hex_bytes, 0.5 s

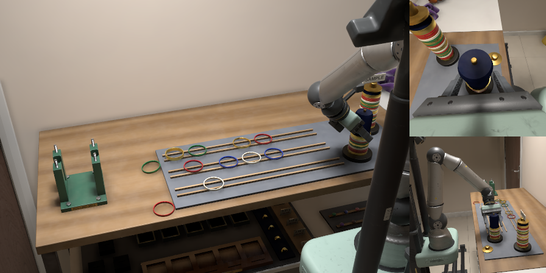R 459 760 1219, 66 71 25, 36 0 -93, 72. Camera 856, -1 53 85, 100 2 0

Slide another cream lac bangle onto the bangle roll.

47071547A8A47FD75757B
